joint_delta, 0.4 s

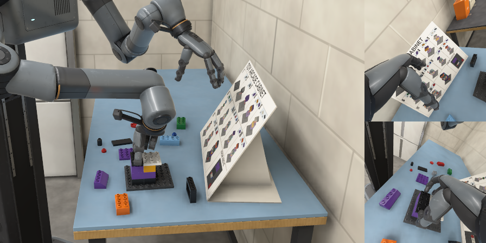R joints 43 41 -60 90 97 -76 -66, 442 -80 75, -20 -10 -98, -42 91 0, 35, tips 17 12 112, 27 81 112, 6 45 63, -14 43 56. L joints 17 23 -31 123 6 -94 41, 528 122 248, 0 0 -100, -100 0 0, 96, tips 17 13 122, 29 -106 123, 6 -107 125, -18 -107 121. Torso joints 794. Base. Camera 953 -978 617, -36 85 -39, 92 40 2

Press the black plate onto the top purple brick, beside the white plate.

R499493494490491505497485t503530492i498473489m500500500r500500500 L502500501497501501500500 B500500500
